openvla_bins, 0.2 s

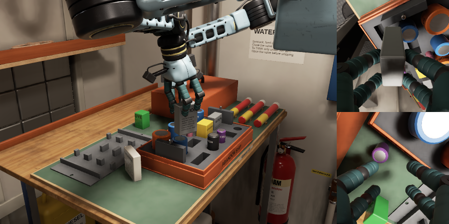R 30 -18 1115, 1 94 35, 7 35 -93, 34, tips 19 -25 131, 19 25 132, -19 26 131, -19 -26 131. L 45 -15 804, 22 86 46, -51 -30 80, 22, tips 19 19 131, 19 -20 131, -19 -20 131, -19 19 131. Base. Camera 1382, -1 -93 -36

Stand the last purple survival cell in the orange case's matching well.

129 131 137 128 135 131 78 128 128 128 128 128 128 128 128 128 128 128 128 135 122 151 129 106 120 16 128 128 128 128 128 128 128 128 128 128 128 128 128 128 128
